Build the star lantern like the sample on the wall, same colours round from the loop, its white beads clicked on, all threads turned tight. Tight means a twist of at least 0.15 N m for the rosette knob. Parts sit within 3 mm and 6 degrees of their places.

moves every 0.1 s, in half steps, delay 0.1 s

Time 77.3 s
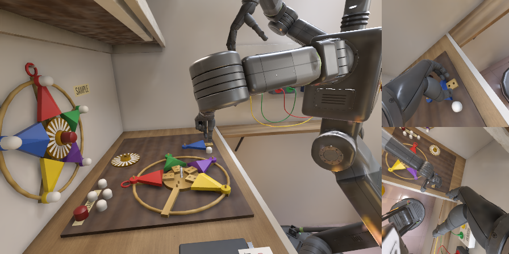C518 R554486435540591493411540523096t515488623i521606624m504606625r487607622l472604602e607457489 L517577438500600500508500400032t515476624i524430625m506429625r490459566l478461560e514509339

L503526500
L502518501
L502510501
hold
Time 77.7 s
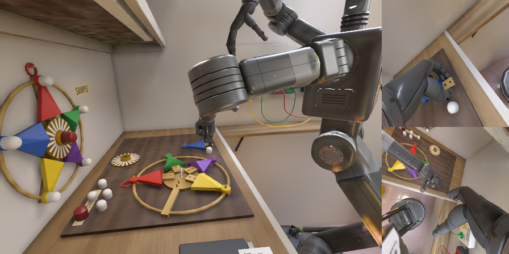C518 R554486436540591493411540523096t515488623i521606624m504606625r487607622l472604602e607457489 L517582438501600500508500400032t515476624i524430625m506429625r490459566l478461560e513511340

hold
L502498501
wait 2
Lt500495500i500505500m500505500
hold
Li500505500m500505500
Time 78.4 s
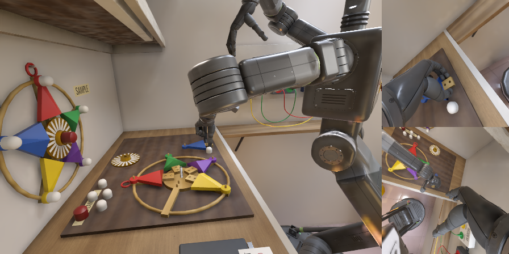C518 R554486436540591493411540523096t515488623i521606624m504606625r487607622l472604602e607457489 L517582438500600500508500400029t515475624i524431625m506430625r490459566l478461560e513511340

Lt500499500i500501500m500501500
Lt501493498i499503499m500503499r500500499l500500499
Lt501486496i499506498m500505497r500500497l501500497
Lt501482495i499508498m500508497
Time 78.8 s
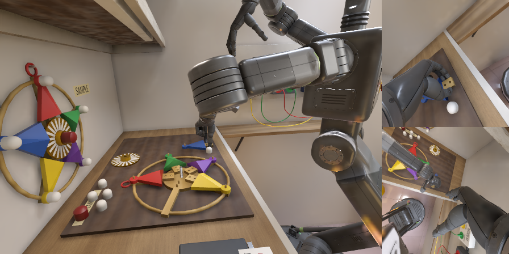C518 R554486436540591493411540523096t515488623i521606624m504606625r487607622l472604602e607457489 L517582438500600500508500400024t515473624i524434625m506434625r490459565l478461559e513511340

Lt501484495r500500497l501499497
L503494500i499509498r500500497l501499497
L503488500
L501476498500498500500t501485496r500500497l500500498
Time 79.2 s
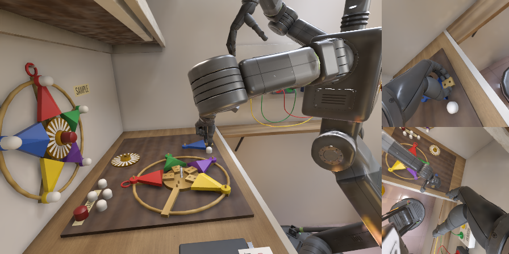C518 R554486436540591493411540523096t515488623i521606624m504606625r487607622l472604602e607457489 L517582438501600500508500400021t515471624i524435625m506434625r490459561l479460555e513511340

L500462497
L496452489500492500500t502485496r500499497l500500498
L492444475500486500500
L484446456500478500500
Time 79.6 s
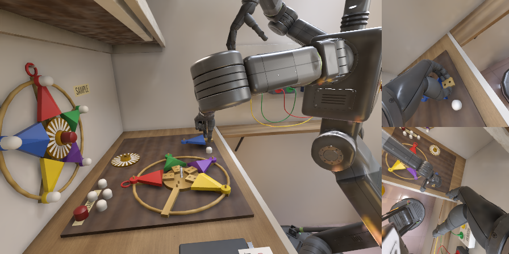C518 R554486436540591493411540522096t515488623i521606624m504606625r487607622l472604602e607457489 L516575437501600500512500401021t515471624i524435625m506435625r490459558l479460553e514509338

L478454438499470502500r499499498l500499499
L474466427499464502500
L471476422500460500500
L471486422500458500500r500499499l500499499
